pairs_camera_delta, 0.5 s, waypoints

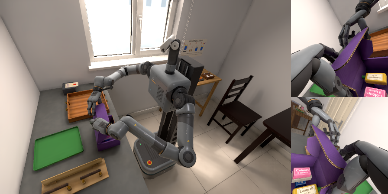R -340 97 909, -1 97 25, -22 24 -95, 88, tips 17 -6 123, 28 98 125, 6 98 125, -13 40 67. L -276 188 807, -36 49 80, 80 60 0, 88, tips 16 6 124, 28 -98 125, 6 -99 125, -13 -40 67. Base. Camera 860, 9 -78 -62

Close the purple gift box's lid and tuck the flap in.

R: position x=+23 y=+14 z=+20 rotation rx=-4.7 ry=-8.3 rz=-1.8 grip=-2 thumb thumb_x=+2 thumb_y=+2 thumb_z=+1 index index_x=+0 index_y=-1 index_z=+0 middle middle_x=+0 middle_y=-1 middle_z=+0 ring ring_x=+0 ring_y=+0 ring_z=+0 | L: position x=+19 y=+9 z=+23 rotation rx=-0.2 ry=+1.4 rz=+9.8 grip=-2 thumb thumb_x=+2 thumb_y=-2 thumb_z=+0 index index_x=+0 index_y=+1 index_z=+0 middle middle_x=+0 middle_y=+0 middle_z=+0 ring ring_x=+0 ring_y=+0 ring_z=-1 | base forward=+0 left=+0 turn_left=+0.0
